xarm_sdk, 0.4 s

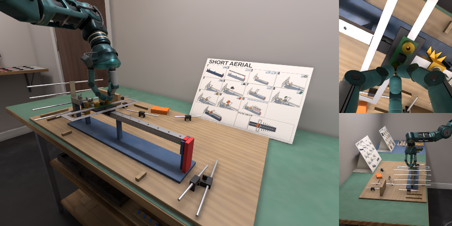R 576 106 147, 0 0 -100, 5 100 0, 5, tips 0 -11 153, 10 5 153, -9 5 153. Base. Camera 244 -362 315, 78 50 -38, 56 -83 5
arm.set_servo_cartesian([575.7, 106.1, 147.3, 179.8, 0.1, 177.2])
arm.set_gripper_position(30)
arm.move_thumb(0.0, -10.7, 152.5)
arm.move_index(9.5, 5.5, 152.6)
arm.move_middle(-9.5, 5.5, 152.6)
base.move(0.0, 0.0, 0.0)

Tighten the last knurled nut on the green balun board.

arm.set_servo_cartesian([572.9, 105.5, 148.5, 179.7, -0.1, 231.7])
arm.set_gripper_position(33)
arm.move_thumb(0.0, -11.0, 152.6)
arm.move_index(9.0, 5.8, 152.3)
arm.move_middle(-9.8, 5.8, 152.8)
